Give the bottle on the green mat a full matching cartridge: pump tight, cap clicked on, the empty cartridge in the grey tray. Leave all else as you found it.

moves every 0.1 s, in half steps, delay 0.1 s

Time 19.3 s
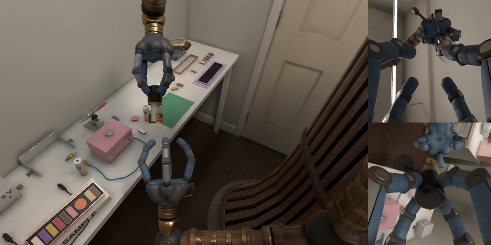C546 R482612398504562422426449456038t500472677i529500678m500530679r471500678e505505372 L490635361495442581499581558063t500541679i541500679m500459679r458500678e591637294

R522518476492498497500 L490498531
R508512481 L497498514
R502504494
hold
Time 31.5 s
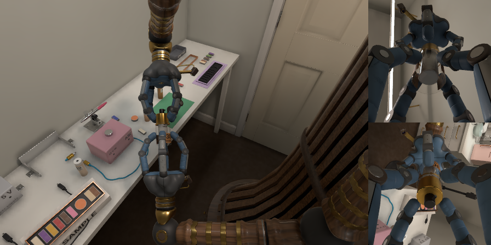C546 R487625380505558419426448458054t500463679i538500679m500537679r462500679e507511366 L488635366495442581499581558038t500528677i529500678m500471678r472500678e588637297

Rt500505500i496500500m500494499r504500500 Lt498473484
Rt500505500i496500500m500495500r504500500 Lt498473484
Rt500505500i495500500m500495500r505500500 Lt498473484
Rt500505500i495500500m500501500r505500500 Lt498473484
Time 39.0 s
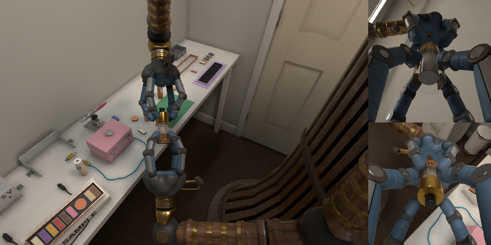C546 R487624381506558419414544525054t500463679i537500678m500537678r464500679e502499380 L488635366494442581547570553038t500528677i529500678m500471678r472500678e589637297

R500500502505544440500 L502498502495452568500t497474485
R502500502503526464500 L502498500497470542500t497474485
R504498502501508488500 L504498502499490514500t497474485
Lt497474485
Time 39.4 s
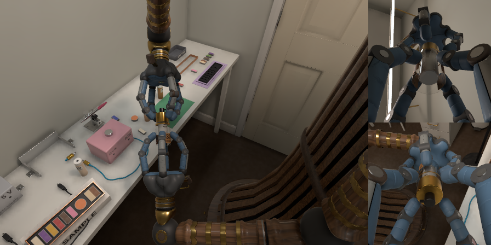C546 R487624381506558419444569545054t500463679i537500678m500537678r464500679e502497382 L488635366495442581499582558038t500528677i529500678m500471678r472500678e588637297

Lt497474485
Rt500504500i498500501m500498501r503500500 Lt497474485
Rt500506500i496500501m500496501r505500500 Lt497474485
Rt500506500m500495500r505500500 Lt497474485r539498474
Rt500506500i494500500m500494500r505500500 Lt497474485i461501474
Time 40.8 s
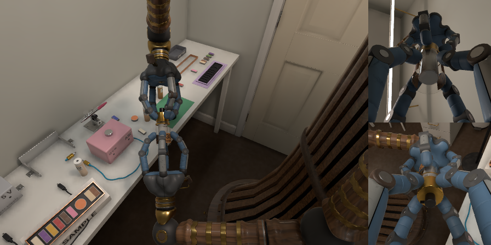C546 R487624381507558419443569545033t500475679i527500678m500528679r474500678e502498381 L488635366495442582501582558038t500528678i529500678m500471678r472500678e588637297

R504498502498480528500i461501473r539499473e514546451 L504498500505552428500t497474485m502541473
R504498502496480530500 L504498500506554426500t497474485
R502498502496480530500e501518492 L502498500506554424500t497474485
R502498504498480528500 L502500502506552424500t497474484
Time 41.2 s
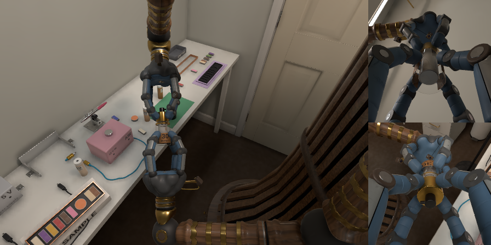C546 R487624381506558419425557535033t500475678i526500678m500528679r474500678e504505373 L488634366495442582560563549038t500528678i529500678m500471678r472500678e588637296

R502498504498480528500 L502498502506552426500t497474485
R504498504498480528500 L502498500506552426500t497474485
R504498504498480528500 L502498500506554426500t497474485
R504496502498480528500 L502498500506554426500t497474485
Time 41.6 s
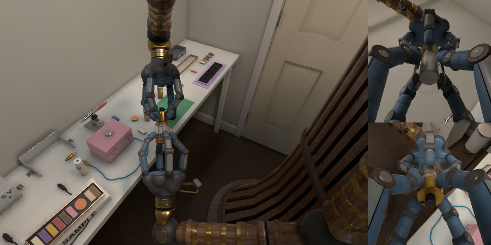C546 R487624381506558419410539521033t500475678i526500678m500528679r474500678e505506371 L488634366494442581598513517038t500528678i529500678m500471678r472500678e588637295

R502496504498480528500 L502500502506552426500t497474485
R502498504498480528500 L502500502506552424500t497474485i461500475
R504498504498480528500e500514494 L502500500506552424500t497474485e495500492
R504496504498480528500 L504500500506552426500t497474485
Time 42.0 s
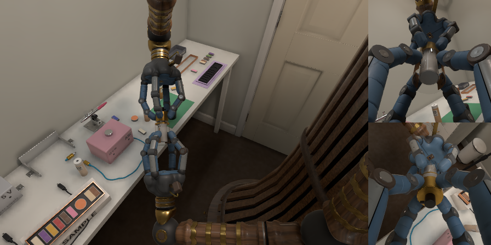C546 R487624381506558419402518506033t500475678i526500678m499528679r474500678e505507370 L488634366494442581587457476038t500528678i529500678m500471678r472500678e588637295

R504496502498480528500 L502500500504554426500t497474485
R502496504496480528500 L502500500504554426500t497474485
R502496504496480528500 L502500502506552426500t497474485
R502496504498480528500e495496510 L502500502506552426500t497474485
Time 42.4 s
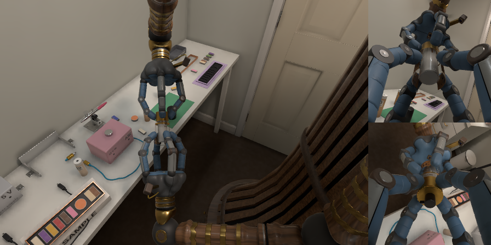C546 R487624381505558419401496491033t500475678i526500678m499527679r474500678e506509369 L488634366494442581534422447038t500528678i529500678m500471678r472500678e588637293

R504496504498478528500 L504500500504554424500t497474485
R504496504498478528500 L504500500504556422500t497474485e495500490
R502496504498478530500 L504500500506556422500t497474485
R502496502498480530500i461501474m502459471r540500472 L504500500506556422500t497474485
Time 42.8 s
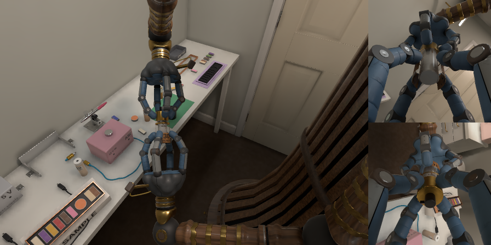C546 R487624382506558419405477477033t500475678i526500678m499527679r474500678e506509369 L488634367494442581472423443038t500528678i529500678m500471678r472500678e587636291

R502496504496480528500 L502500500504556424500t497474485
R502496506496478528500 L504500500504556424500t497474485
R502496506498480528500 L504500502503550428500t497474485e495498488
R501494508499488518500 L504500502503532456500t497474485
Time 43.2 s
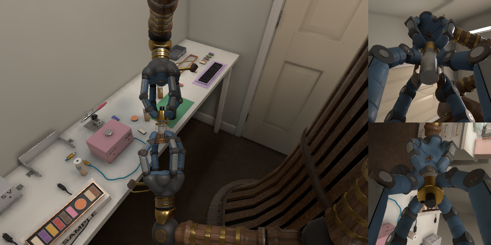C546 R487624382506558419420454462033t500475678i527499678m501527679r474501678e506510368 L488635366494442582410467471038t500528678i529500678m500471678r472500678e587636290

R503492508 L504496502501510486500t497474485m501541472
R501494508 Lt497474485
Rm499459471r539499473 Lt497474485
L502498502t497474485
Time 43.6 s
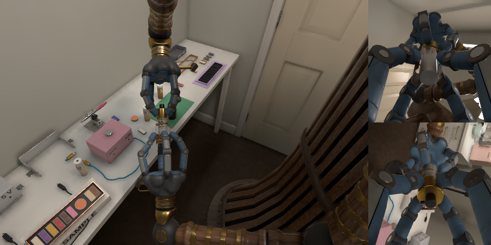C546 R487622383505558419426447458032t500475678i527499678m501527679r474501678e506510368 L488635366494443582402487483038t500528678i529500678m500471678r472500678e587636288

Lt497474484
R504496504 Lt497474485
R503486518 Lt497474485
R501478538 Lt496474485
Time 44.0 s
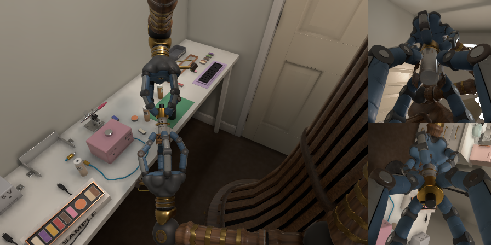C546 R487622383505558419426448458032t500475678i527499678m501527678r474501678e506510368 L488635366494443582402486483038t500528677i529500678m500471678r472500678e587636288

R505486561508500501500 Lt496474485
R510500579518498501500 Lt496474485
R516520585524498504500e491526509 Lt496474485
R520536584528498504500i461502473r539498473e496540498 Lt496474485
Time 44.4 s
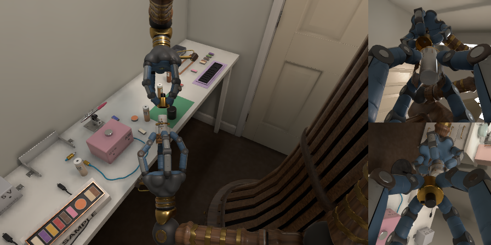C546 R487620396505563423427450454032t500475678i527499678m501527678r474501678e504510372 L488635367494443582402486483038t500528678i529500678m500471678r472500678e587636288

R522544584530496504500 Lt496474485
R522544584532496502500 Lt496474485
R522542584532498502500 Lt496474485
R522544584532498504500 Lt496474485
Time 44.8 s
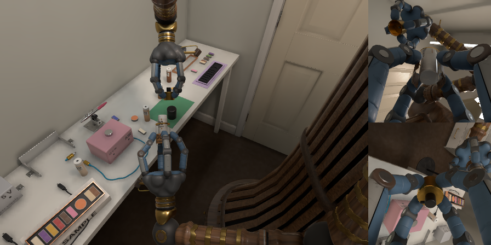C546 R491630415505579439429460442032t500475678i527500678m501527678r474501678e503518372 L488635366494443582402486483038t500528678i529500678m500471678r472500678e587636288

R522546584534498505500 Lt496474485
R522546584534498505500 Lt496474485
R522544584532496504500e507558490 Lt496474485
R522544584532498504500e509562491 Lt496474485
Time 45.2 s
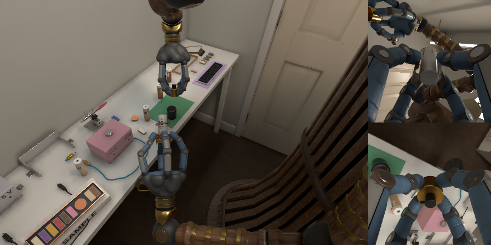C546 R496640434504591459431473433032t500475678i527500678m501527678r474501678e503528372 L488635366494443582402486483038t500528678i529500678m500471678r472500678e587636288

R522546584534498505500 Lt496474485
R522548582534498505500 Lt496474485
R520556576530498504500i461503473r539498473 Lt496474485
R519564568528498504500 Lt496474485
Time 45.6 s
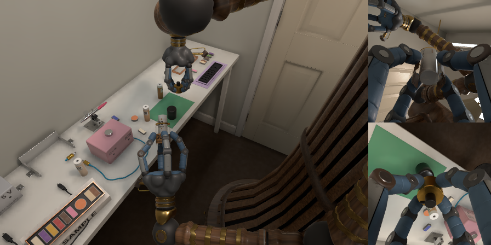C546 R500651454501598482433487427032t500475678i527500678m501527678r474501678e504541371 L488635366494443582402486483038t500528678i529500678m500471678r472500678e587636288

R516570553522498504500 Lt496474485
R511574537516498501500e518568503 Lt496474485
R506578523512500501500e518562505 Lt496474485
R505578510e515554507 Lt496474485
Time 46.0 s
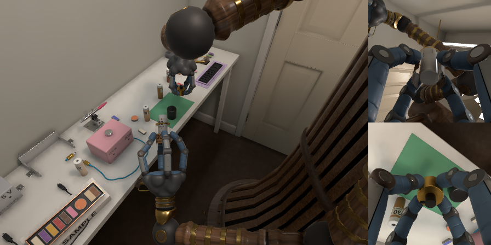C546 R503664465500600496434497425032t500475678i527500678m500527678r474500678e507556373 L488635366494443582402486483038t500528678i529500678m500471678r472500678e587636288

R504562504 Lt496474485r539499475
R504542502502500502500 Lt496474485
R502520500 Lt496474485
Lt496474485
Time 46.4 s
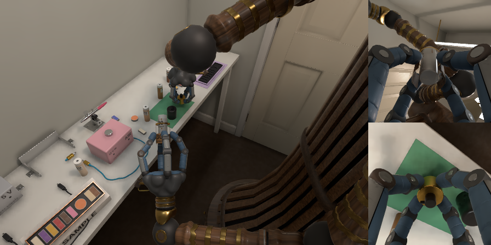C546 R503679468500600500434500425032t500475678i527500678m500527678r474500678e509565375 L488635367494443582402486483038t500528678i529500678m500471678r472500678e587636288

R502500500 Lt496474485
Lt496474485
Lt496474485
Lt496474485
R504506500 Lt496474485
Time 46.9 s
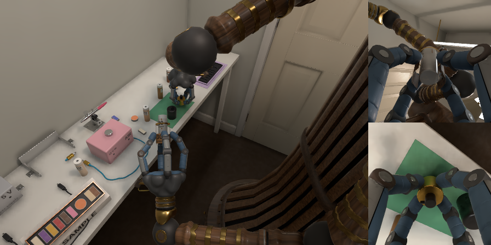C546 R503681468499600500434500425032t500475678i527500678m500527678r474500678e510565374 L488635366494443582402486483038t500528678i529500678m500471678r472500678e587636288

R504520502496500498500 Lt496474485
R502526502496500496500 Lt496474485
R502522502 Lt496474485
R502512500 Lt496474485
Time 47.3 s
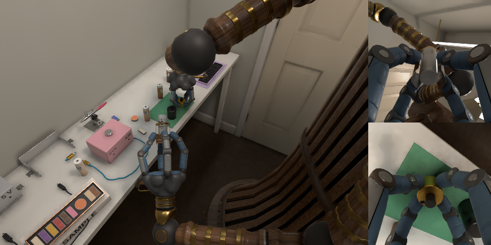C546 R504685468502600498434500425032t500475678i527500678m500527678r474500678e509567377 L488635367494443582402486483038t500528678i529500678m500471678r472500678e587636288

Lt496474485
R502504500 Lt496474485
Lt496474485
Ri461502474m498459472r538498474 Lt496474485
Rt500515492i479501489m499477488r521499489 Lt496474485
Rt500499500i499500500m500499500r501500500 Lt496474485
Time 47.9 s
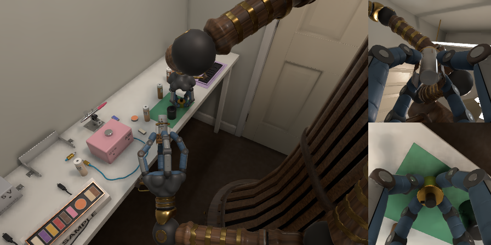C546 R504686468501600499434500425034t500474679i528500679m501528679r473501678e509568377 L488635366494443582402486483038t500528678i529500678m500471678r472500678e586636288

Ri501500500m500501500r499500500 Lt496474485
Rt500499500i501500500m500501500r499500500 Lt496474485
Rt500499499i501501499m500501499r499500499 Lt496474485
Rt500498499i502501499m500502499r498500499 Lt496474485
Rt500493500i506501500m500506500r493500500 Lt496474485
Ri506500500m500507500r492500501 Lt496474485
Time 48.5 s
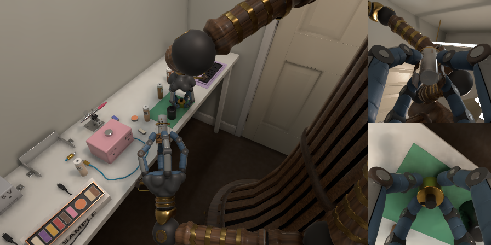C546 R504686468502600499434500425039t500472678i530500678m501530678r471501678e509568377 L488635367494443582402486483038t500528678i529500678m500471678r472500678e587636288

Ri504500500m499503500r496500501 Lt496474485
Ri501500500 Lt496474485
R502486500 Lt496474485
R502464500 Lt496474485
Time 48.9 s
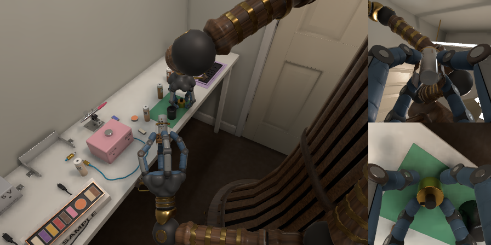C546 R504686468501600499434500425050t500465679i535500678m500535678r465501678e509568377 L488635367494443582402486483038t500528678i529500678m500471678r472500678e587636288

R502438500e493468487 Lt496474485
R502414498498500500500e491458485 Lt496474485
R499406484492500499500 Lt496474485
R493408465486502499500 Lt496474485
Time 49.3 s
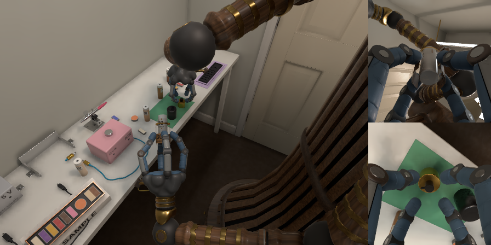C546 R504673468501600498434499425050t500465679i535500678m500535678r466501678e508561374 L488635367494443582402486483038t500528678i529500678m500471678r472500678e587636288

R486418447478502496500 Lt496474485r538499475
R483432429470502496500 Lt496474485i461500474
R480438420466502495500 Lt496474485
R480440418466502495500e487440507 Lt496474485r539499475
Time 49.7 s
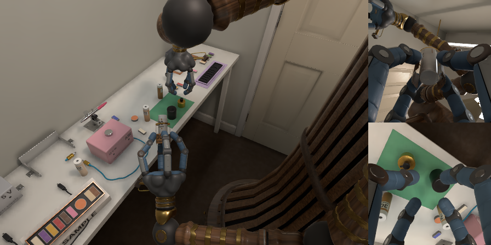C546 R501657458502599486433491426050t500465679i535500678m500535678r466501678e504544372 L488635366494443582402486483038t500528678i529500678m500471678r472500678e587636288

R480442418466502495500 Lt496474485
R482442418466504495500 Lt496474485r538499475
R482442418464504495500 Lt496474485
R480442418464502495500 Lt496474485
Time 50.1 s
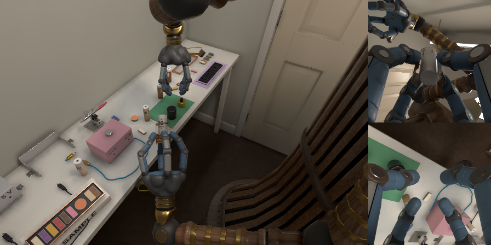C546 R496642436504592460431474433050t500465679i535500678m500535678r466501678e503530372 L488635366494443582402486483038t500528678i529500678m500471678r472500678e586636288

R480442418464502495500 Lt496474485
R480440418466502497500e497452510 Lt496474485
R480440416466502497500e499460510 Lt496474485
R480442416464504495500 Lt496474485
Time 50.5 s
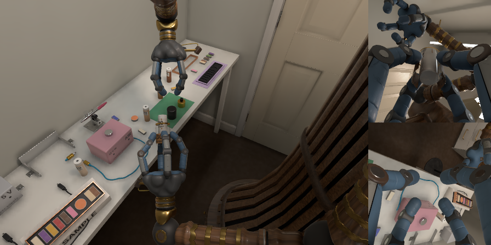C546 R491629417505579439429460442050t500465679i535500678m500535678r466501678e502518374 L488635367494443582402486483038t500528678i529500678m500471678r472500678e586636288

R482448416466504495500 Lt496474485i461501474
R486460417470502498500 Lt496474485
R492480427478500498500 Lt496474485
R498502446488500499500 Lt496474485
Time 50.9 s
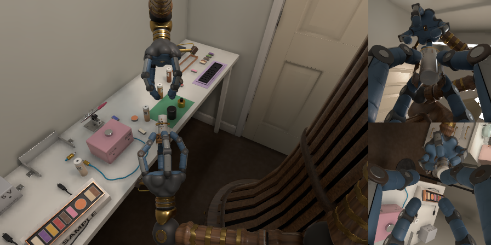C546 R487618400506564423426451453050t500465679i535500678m500535678r466501678e503509374 L488635366494443582402486483038t500528678i529500678m500471678r472500678e587636288

R503510466 Lt496474485
R503506488 Lt496474485
Lt496474485r538498475
Lt496474485
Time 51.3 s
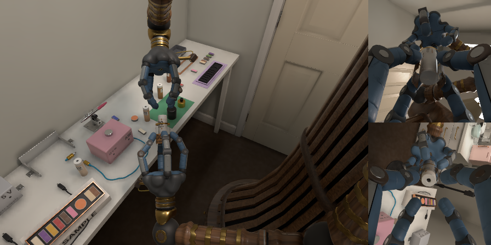C546 R486618389506558419426448457050t500465679i535500678m500535678r466501678e504508371 L488635366494443582402486483038t500528678i529500678m500471678r472500678e587636288

Lt496474485
R502504496498500500500 Lt496474485
R503510484 Lt496474485
R504516476 Lt496474485
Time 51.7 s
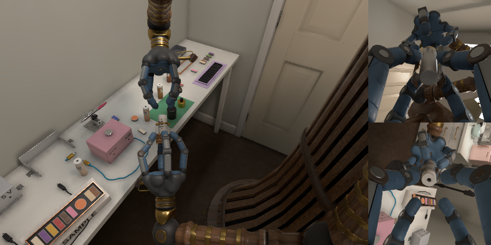C546 R486618389506558419426448458050t500465679i535500678m500535678r466501678e504509372 L488635366494443582402486483038t500528678i529500678m500471678r472500678e587636288

R506522472500502500500 Lt496474485
R506522474 Lt496474485
R504516478e505516488 Lt496474485
R503510486e505514488 Lt496474485
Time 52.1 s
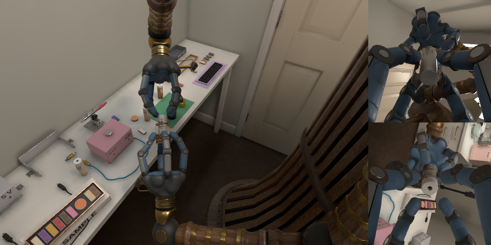C546 R487623383506557418425448458050t500465679i535500678m500535678r466501678e505510369 L488635366494443582402486483038t500528678i529500678m500471678r472500678e587636288

Lt496474485
Lt496474485
Lt496474485
Lt496474485
Rt500505500i496500500m500496500r504499500 Lt496474485
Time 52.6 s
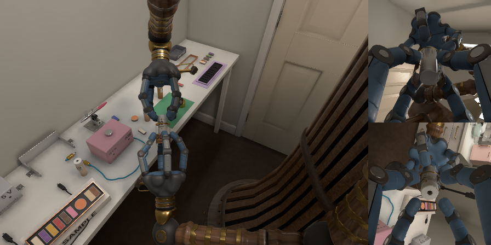C546 R487624381506557418425448458050t500465679i535500678m500535678r466501678e506512367 L488635366494443582402486483038t500528678i529500678m500471678r472500678e587636288

Lt496474485
Rt500505500i496500500r504500500 Lt496474485
Rt500505500i496500500m500496500r504500500 Lt496474485
Rt500505500i496500500r504500500 Lt496474485
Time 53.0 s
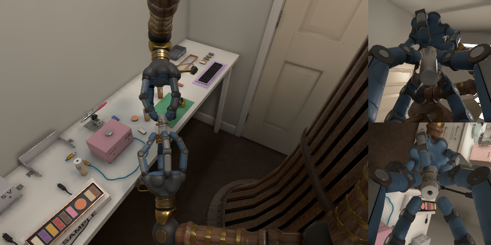C546 R487624381506557418426448458041t500470679i531500678m500531678r469500679e506512367 L488635366494443582402486483038t500528678i529500678m500471678r472500678e587636288

Rt500505500i496500500m500496500r504500500 Lt496474485
Rt500505500i496500500m500496500r505500500 Lt496474485
Rt500505500i496500500m500496500r505500500 Lt496474485
Rt500505500i496500500m500496500r505500500 Lt496474485
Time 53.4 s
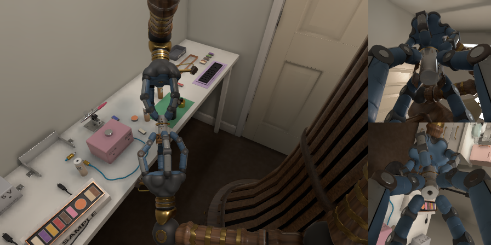C546 R487624381506557418426448458030t500477679i526500679m500527678r475500679e506512367 L488635366494443582402486483038t500528678i529500678m500471678r472500678e587636288

Rt500500499i495500500m500496500r505500500 Lt496474485
Rt500499499i495500500m500496500r505500500 Lt496474485r538498476
Rt500499500i495500500m500496500r501500500 Lt496474485
Rt500501500i498500499m500499500r502500499 Lt496474485
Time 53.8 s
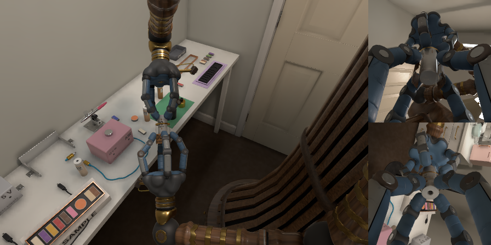C546 R487624381506557418426448458025t500478679i522500680m500523679r478500680e506512367 L488635366494443582402486483038t500528678i529500678m500471678r472500678e587636288

Rt500511494i484500490m500485491r518500490 Lt496474485
Rt500520488i472500481m500473482r530501481 Lt496474485
Rt500520488i471500481m500472482r530501480 Lt496474485
R504494506t500518489i472500482m500474483 Lt496474485
R503488516 Lt496474485
R500484524498500502500t500519489i471500481m501472482r531501480 Lt496474485
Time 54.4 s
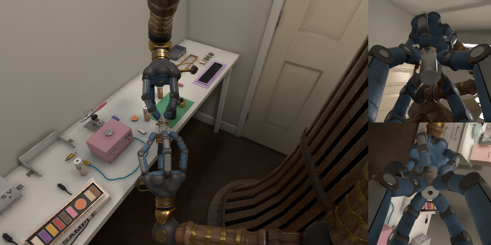C546 R487624382506558418426448458019t500481677i520500678m500520677r480499678e506512367 L488634367494442582402486483038t500528678i529500678m500471678r472500678e587636288

R500480530t500522487i467500478m501469479r534501477 Lt496474485r539499475
R499474538t500524484i464500474m500465475r537501473 L502502496t496474485
R498468546t500525483i462500472m500463473r538500471 Lt496474485
R498462554 Lt496474485
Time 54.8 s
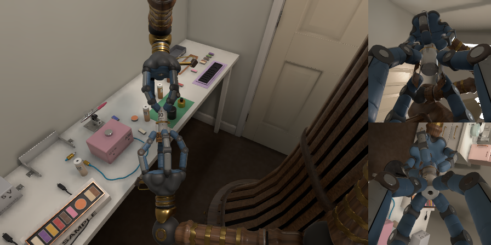C546 R487620387505557418426447458019t500481677i520500678m500520677r481500678e505510370 L488634367494443582402486483038t500528678i529500678m500471678r472500678e587636288

R500458558 Lt496474485
R497458562e480458557 Lt496474485
R497456566e479452567 Lt496474485
R498464580502502498500 Lt496474485r538498476
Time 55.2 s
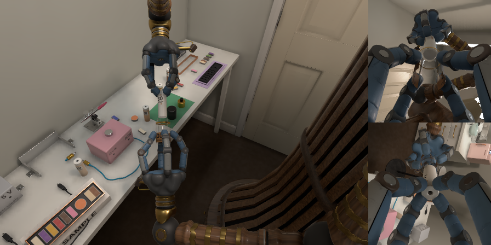C546 R486612399505557418426447459019t500481677i520500678m500520677r481500678e501505378 L488634367494443582402486483038t500528678i529500678m500471678r472500678e587636288

R503482592508504497500t500522485i465501475m500467477r535501475 Lt496474485
R504498601512506497500t500525483i462501472m500464473r538501471 Lt496474485
R506508603514506497500t500522486i465501476m500467477r535501475 Lt496474485r539498475
R506514603516506497500t500521487i466501477m500468478r534500477 Lt496474485
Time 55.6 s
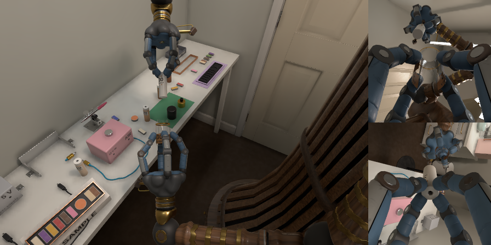C546 R486609420503563422423452458019t500482677i520500678m500520677r481500678e497502391 L488635366494443582402486483038t500528678i529500678m500471678r472500678e587636288

R508514603516508497500t500518489i470501480m500471481r530500480e483498571 Lt496474485r538498476
R506514603516508497500t500519488i469501479m500470480r532501479e484492575 Lt496474485
R506512605516508497500t500522486i465501476m500467477r535501475 Lt496474485
R508514603516508497500t500525483i462501472m500463473r538501471 Lt496474485r538498475
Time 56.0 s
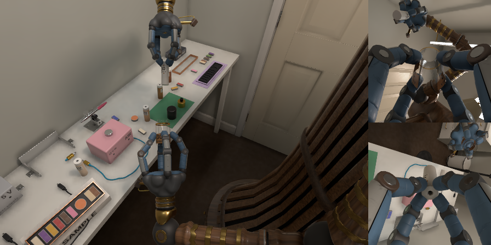C546 R487613443501571430420458457019t500481677i520500678m500520677r481500678e493503405 L488635366494443582402486483038t500528678i529500678m500471678r472500678e587636288

R506514601516508497500 Lt496474485
R506514601518508497500 Lt496474485
R506514601518508497500 Lt496474485
R506514601516508497500 Lt496474485
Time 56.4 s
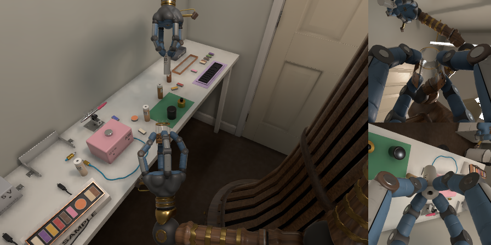C546 R488616467499579439416466457019t500482677i520500678m500520677r481500678e491508418 L488635367494443582402486483038t500528678i529500678m500471678r472500678e587636288

R506514601516508497500 Lt496474485m501541472
R504512603518508499500 Lt496474485
R504514601518508499500 Lt496474485
R506512599516508497500 Lt496474485
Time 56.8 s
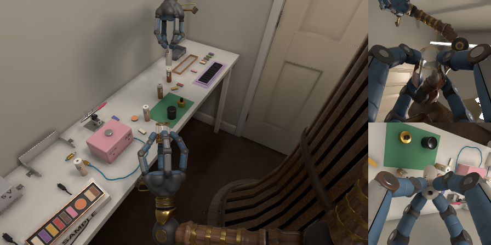C546 R489619488497585448413472459019t500482677i520500678m500520677r481500678e490514430 L488635367494443582402486483038t500528678i529500678m500471678r472500678e587636288

R506512601516508497500 Lt496474485
R504514601518508497500 Lt496474485
R504514601518508497500 Lt496474485
R506514599518508499500 Lt496474485
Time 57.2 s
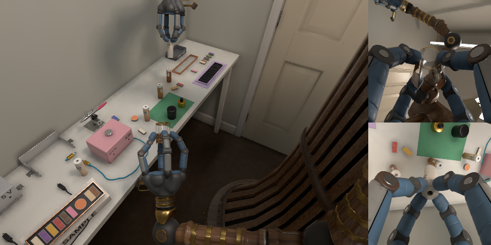C546 R490624514497592460410480461019t500482677i520500678m500520677r481500678e491519444 L488635367494443582402486483038t500528678i529500678m500471678r472500678e587636288

R506512599518508499500 Lt496474485r538498476
R504512599518510497500e512544549 Lt496474485
R502514598518508497500e514548547 Lt496474485
R504514599518508499500 Lt496474485
